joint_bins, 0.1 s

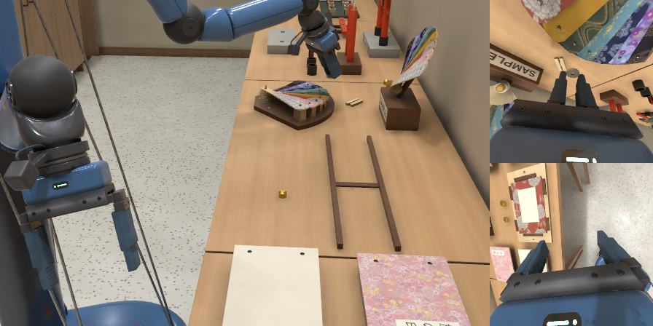R joints 43 -7 129 0 -98 -149, 355 -473 992, 31 -29 -91, -93 -30 -22, 94. L joints 39 20 81 0 -75 1, 529 576 915, 35 28 -89, -63 77 0, 21. Torso joints 756. Base. Camera 679 -992 1435, -22 86 -46, 97 25 0

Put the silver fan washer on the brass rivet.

128 128 128 128 128 128 255 131 116 144 127 122 128 0 128 128 128 128
